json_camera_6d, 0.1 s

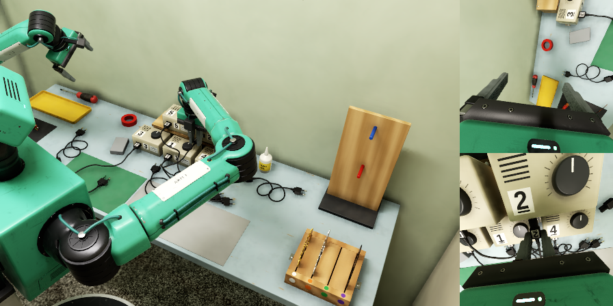R -119 -42 1477, -2 75 67, 89 31 -32, 19. L -496 -299 1410, 20 30 93, -42 89 -20, 110. Base. Camera 1069, 2 -74 -67
{"right": {"position": [-0.119, -0.042, 1.477], "rotation": [0.449, -0.589, 0.672, 0.893, 0.313, -0.323], "gripper": 0.019}, "left": {"position": [-0.496, -0.299, 1.410], "rotation": [0.886, 0.355, -0.299, -0.421, 0.886, -0.195], "gripper": 0.110}, "base": [0.000, 0.000, 0.000]}

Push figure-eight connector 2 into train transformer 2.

{"right": {"position": [-0.116, -0.046, 1.481], "rotation": [0.457, -0.585, 0.670, 0.889, 0.331, -0.318], "gripper": 0.000}, "left": {"position": [-0.496, -0.299, 1.410], "rotation": [0.886, 0.355, -0.299, -0.421, 0.886, -0.195], "gripper": 0.110}, "base": [0.000, 0.000, 0.000]}
